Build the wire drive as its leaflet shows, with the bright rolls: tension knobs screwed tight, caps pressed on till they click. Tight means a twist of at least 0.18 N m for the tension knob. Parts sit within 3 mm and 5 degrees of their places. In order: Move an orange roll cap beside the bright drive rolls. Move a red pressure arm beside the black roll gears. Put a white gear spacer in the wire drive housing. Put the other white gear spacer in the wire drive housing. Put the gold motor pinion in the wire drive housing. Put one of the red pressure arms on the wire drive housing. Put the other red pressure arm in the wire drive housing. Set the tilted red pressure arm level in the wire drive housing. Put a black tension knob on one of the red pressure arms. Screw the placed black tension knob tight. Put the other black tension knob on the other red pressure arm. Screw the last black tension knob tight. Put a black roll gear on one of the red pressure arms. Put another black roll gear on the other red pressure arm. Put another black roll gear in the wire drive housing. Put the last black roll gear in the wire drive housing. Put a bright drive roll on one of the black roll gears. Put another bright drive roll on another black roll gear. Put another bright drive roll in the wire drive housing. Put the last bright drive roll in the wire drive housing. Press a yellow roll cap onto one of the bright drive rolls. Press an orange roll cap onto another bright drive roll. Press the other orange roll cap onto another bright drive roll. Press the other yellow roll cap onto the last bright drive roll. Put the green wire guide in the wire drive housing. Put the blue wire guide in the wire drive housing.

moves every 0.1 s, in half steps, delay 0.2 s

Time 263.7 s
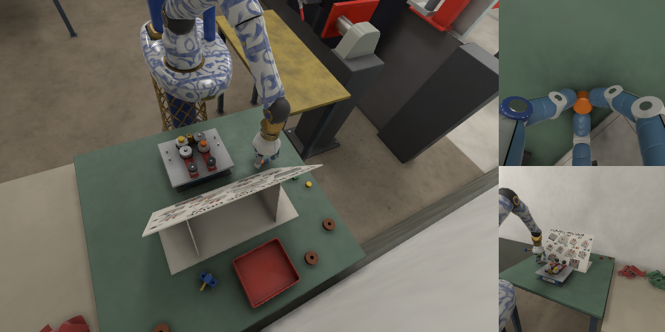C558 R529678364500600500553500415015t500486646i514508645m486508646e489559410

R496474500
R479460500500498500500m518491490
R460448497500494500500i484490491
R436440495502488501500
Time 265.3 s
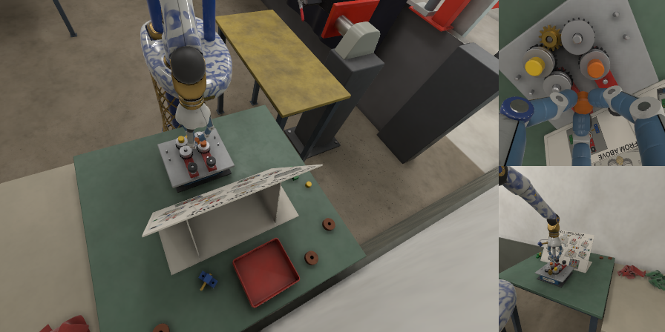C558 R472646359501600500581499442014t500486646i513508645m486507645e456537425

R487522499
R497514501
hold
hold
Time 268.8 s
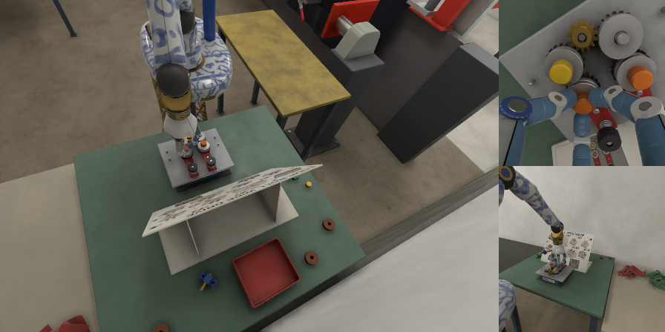C558 R465655358500600500583500444018t500485645i515508646m483510646e453539420

Ri501501500
hold
R500494500t500494500i504502500m496503499
R500482500t500493501i504503501m495504500
R511474502t500493501i504503501m495503501
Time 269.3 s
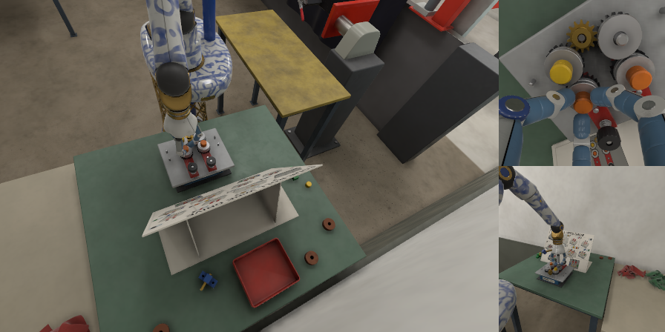C558 R465655358500600500583500444021t500483645i516509645m483510646e453539420

R529470503i503502501m498501501
R554474506500502500500
R581486508500506500500
R601498510500508500500
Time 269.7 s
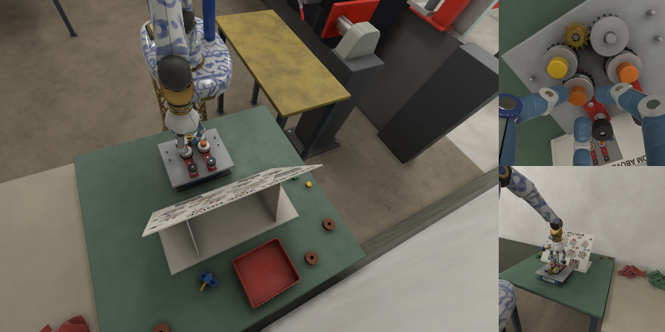C558 R468650358500600500583500444033t500476646i520512646m478513646e454538423

R607506511500510500500
R607510511501510498500
R607512511499510497500
R607514511498510499500
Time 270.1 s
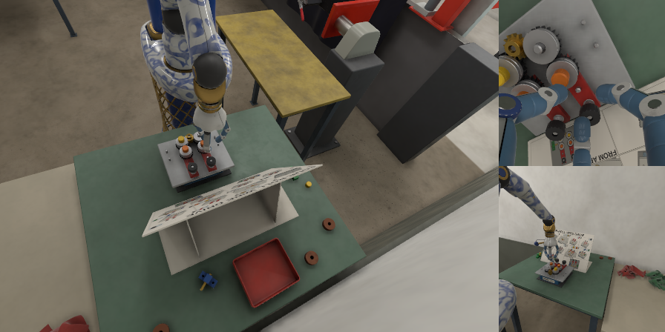C558 R491650361499600500579501438034t500475646i521512646m478513646e464540421

R607516511498510499500
R607518511499510497500
R605518510499510497500
R605518510499510497500
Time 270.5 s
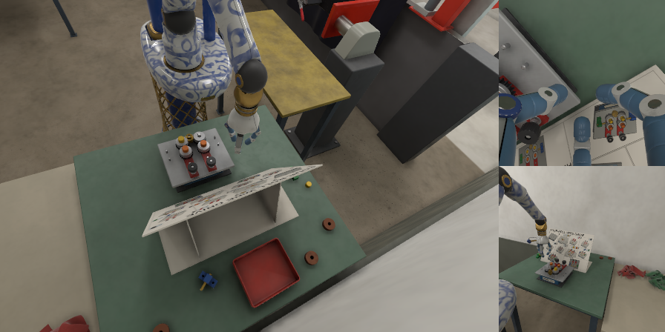C558 R511652363499600500575500433034t500475646i521512646m478513646e472543419

R607520511498510499500
R607522511498508499500
R607522511499508497500
R605522510499510497500
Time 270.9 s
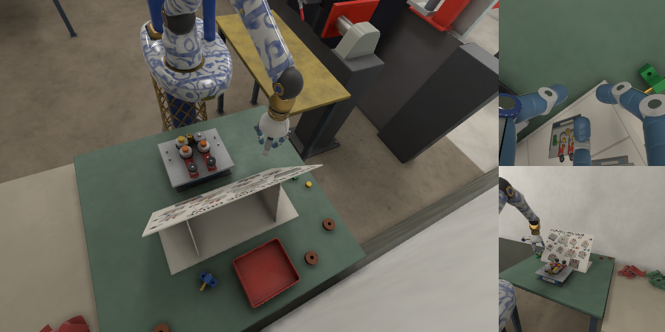C558 R534657365499600500569501428034t500475646i521512646m478513646e485551416

R602522511499510497500
R596520510499508497500
R581518508498506499500
R560514505
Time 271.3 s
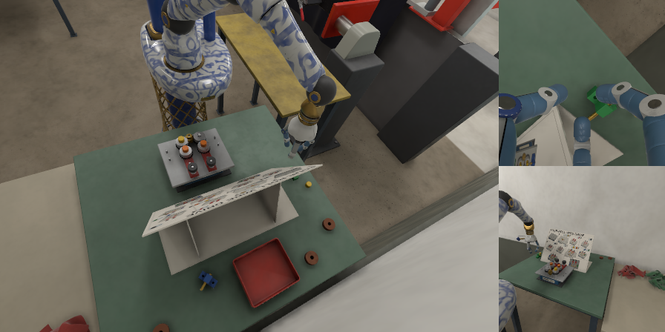C558 R557662368499600500564501423034t500475646i521512646m478513646e499564415

R537510503
R520504502499500497500
R509500501
hold
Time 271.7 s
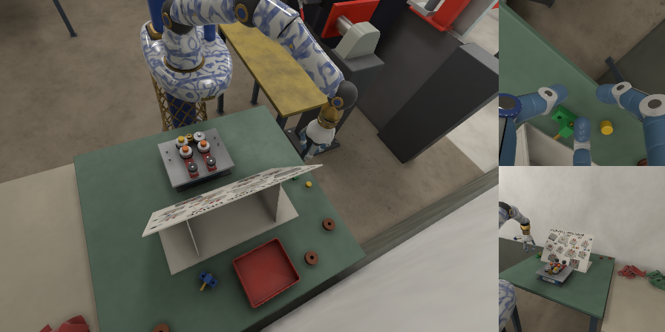C558 R570665369499600500562501421034t500475646i521512646m478513646e508575415

hold
hold
B502499500
B509496500
B518491500
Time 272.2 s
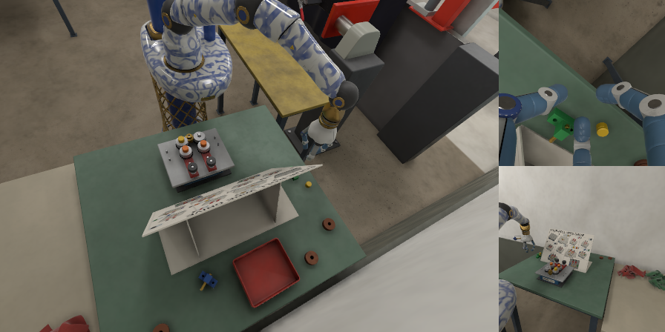C558 R572665369500600500562500421034t500475646i521512646m478513646e509575415

B526487500
B531485500
B533485500
B532485501
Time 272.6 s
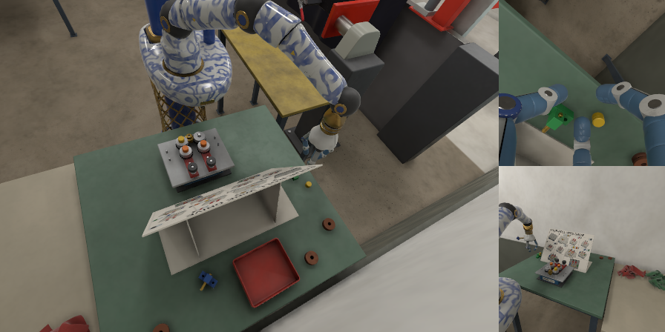C558 R571665359500600500562500421034t500475646i521512646m478513646e508575403

B527487501
B519490500
B510495500
hold
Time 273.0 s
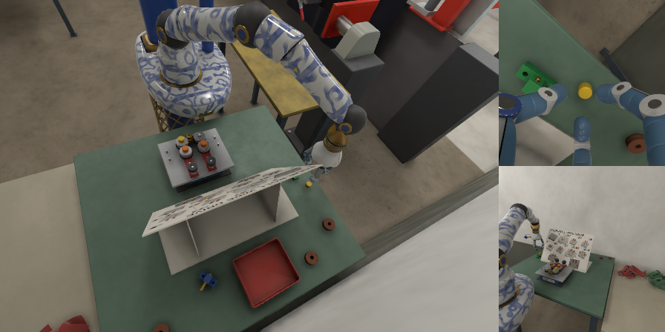C558 R572665346500600500562500421034t500475646i521512646m478513646e508575391

hold
hold
hold
hold
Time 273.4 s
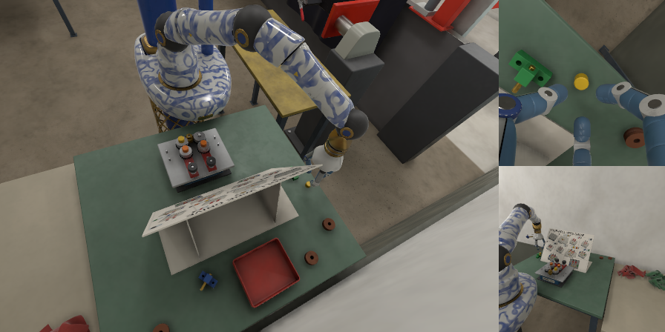C558 R572665344500600500562500421034t500475646i521512646m478513646e509575390

R500512500
R500526500
R500536500
R500540500
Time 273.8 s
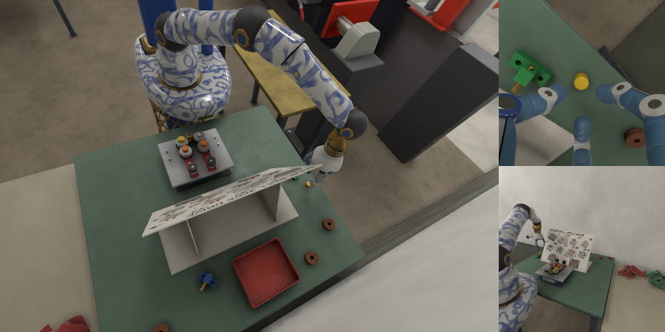C558 R572666344500600500562500421034t500475646i521512646m478513646e509576390

R500538500
R500532500t500502500i498499500m501499500
R500522500t500505500i496498500m506496500
R500514500m508495500
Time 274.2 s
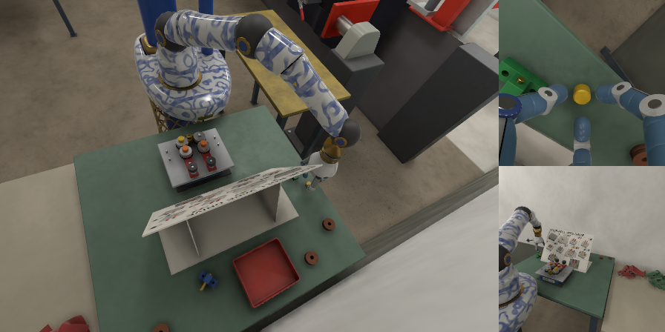C558 R572675344500600500562500421033t500475646i521512646m478513646e510580389

Rt500505500i496498500m504498500
Rt500505500i496498500m504498500
Ri496498500
Rt500502499i498498499m503498499
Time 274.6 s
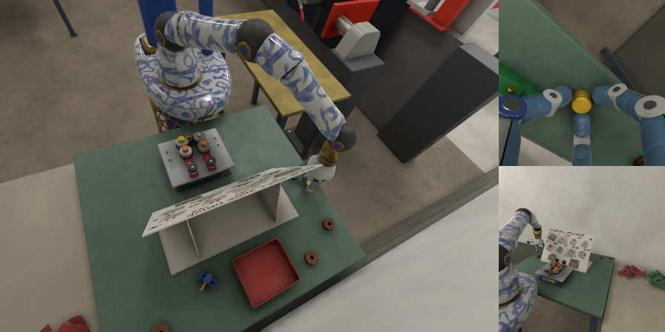C558 R572678344500600500562500421023t500481646i517510646m484509646e511582388

Rt500506497i492495496m509495496
Rt500508496i490494494m511493494
hold
R501498498t500507497i492496496m509494495
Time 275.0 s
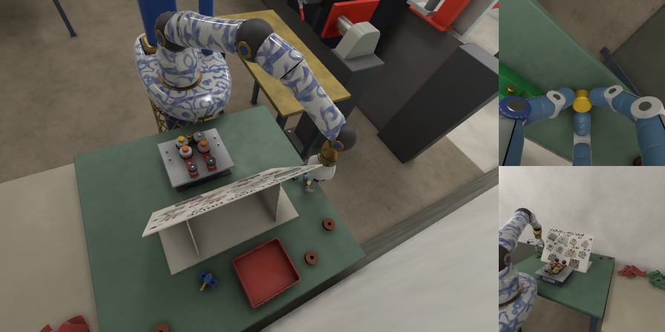C558 R572678344500600500562500421017t500484646i514508646m486508646e511581388

hold
hold
hold
Rt500509496i491495495m511493494
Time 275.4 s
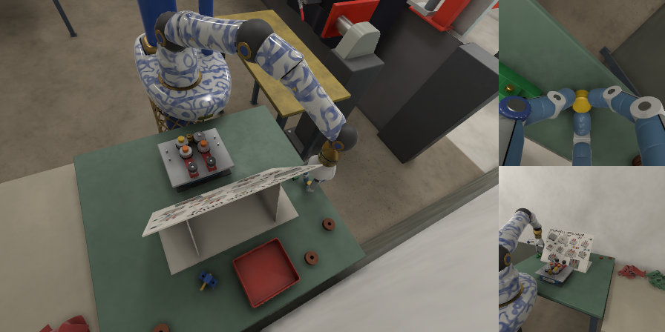C558 R572678344500600500562500421015t500484646i513508645m487508646e511582388

Ri490495495
R500494500
R500482500m512493493
R493464508
R483450520
R469442537
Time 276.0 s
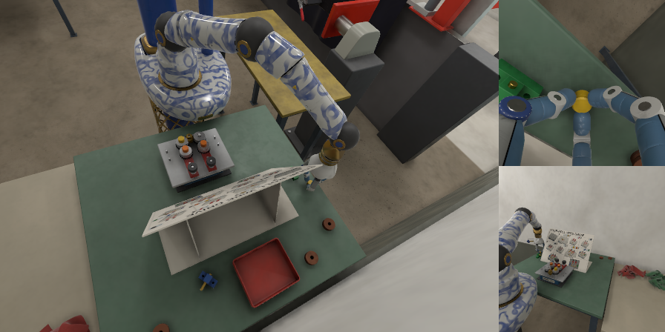C558 R572675344500600500562500421015t500485646i513508645m487508646e510581389

R450446559t500510495i489494494m512492493
R432452569502500501500t500511494i487493493m514491491
R421460572t500512494i486492492m516490490
R414466568t500513493i485491491
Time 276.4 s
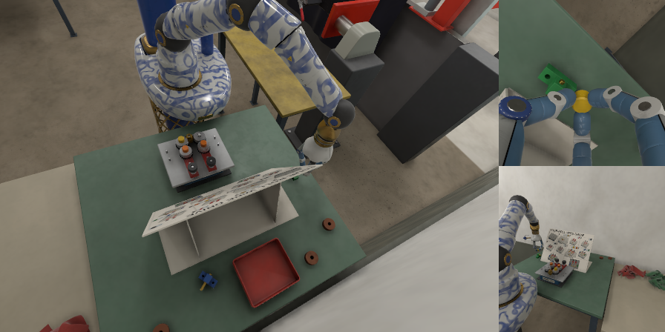C558 R564664354501600499562499421015t500485646i513508645m487508646e504565394

R409472565m516489490
R404476558
R399478550
R396480544
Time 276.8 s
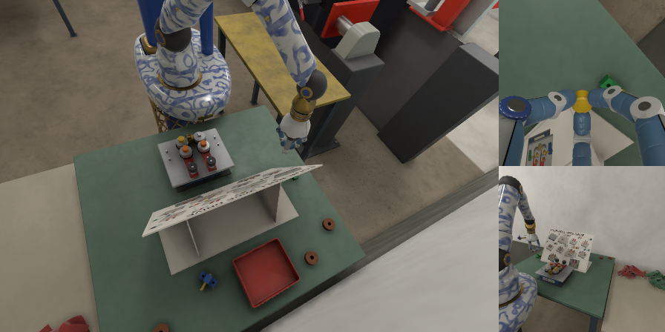C558 R545657368501600499562499421014t500485645i513507645m487508645e491546404

R393482537
R389486528
R387488520
R387488511
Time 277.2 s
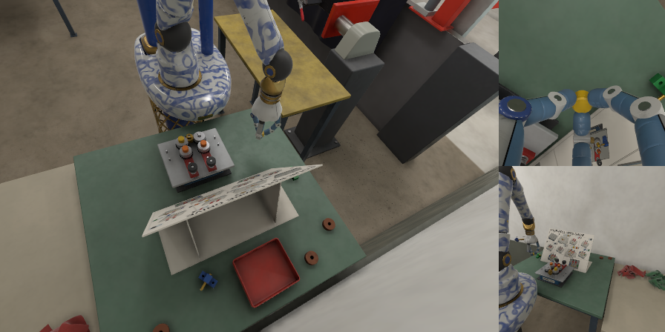C558 R520652378501600499562499421014t500485645i513507645m487507645e472533416

R387490504
R386494496
R388496490
R396498484
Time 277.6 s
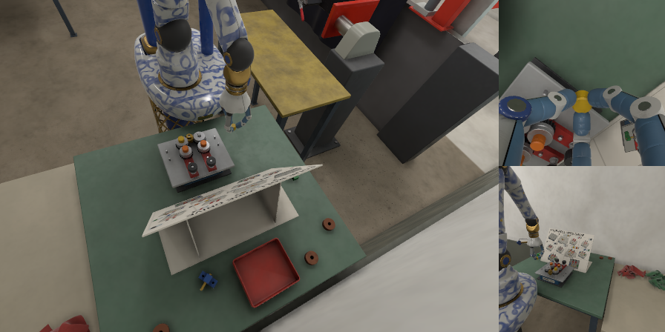C558 R499650379501600499562499421014t500485645i513507645m487507645e462529423

R413502479
R436506479
R458508485501500503500
R477506491
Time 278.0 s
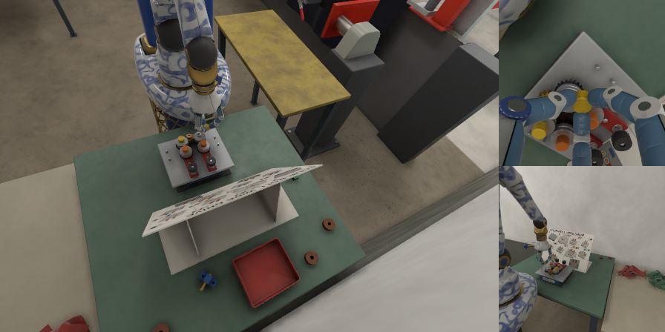C558 R479650376501600499562499421014t500485645i513507645m487507645e454528428

Rt500510495i487494493m514491491
Rt500508496i490495495m512493493
hold
hold
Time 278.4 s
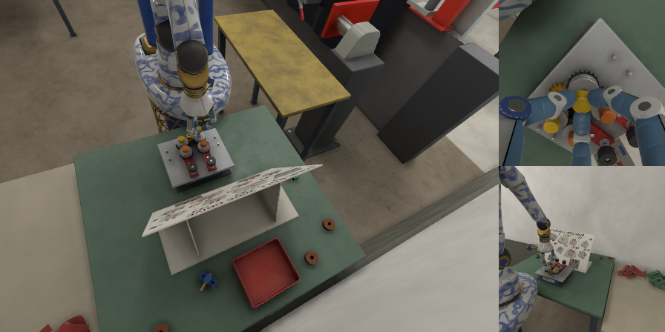C558 R474651374500600500562500421014t500485645i513508645m487508645e454528427

R500502496t500513494i485492492m517489490
R501506494t500514493i483491490m518488488
R501510494
R501514498
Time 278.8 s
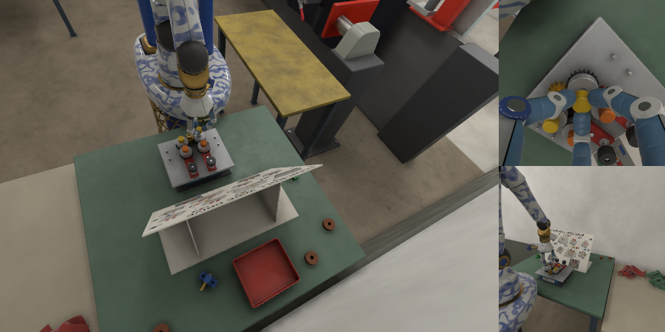C558 R474651374500600500562500421014t500485645i513508645m487508645e454528427

R500514500
R500512500
R500512500
R502514501t500516491i481490488m521488486
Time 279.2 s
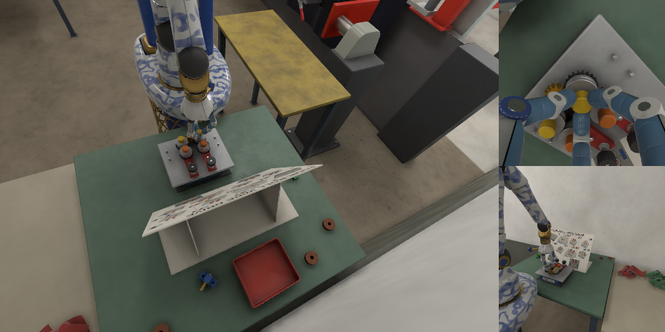C558 R475654373500600500562500421014t500485645i513508645m487507645e456529424

R502516501t500519490i478488486m524487484
R501514503t500521488i476487484m526485481
R501516503i477487484
R502518501
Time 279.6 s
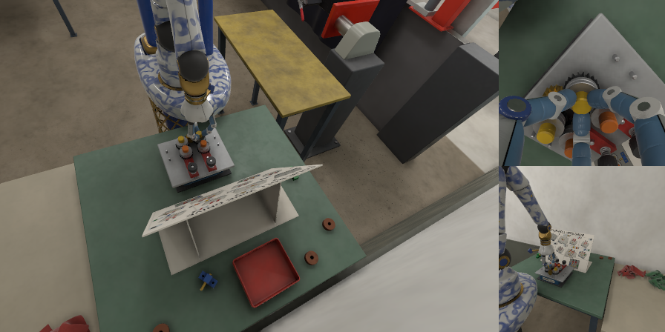C558 R474656373500600499562500421013t500485645i512507645m487507645e456529422

Rt500520489i476486483m526485482
hold
hold
R502504501
R501494503
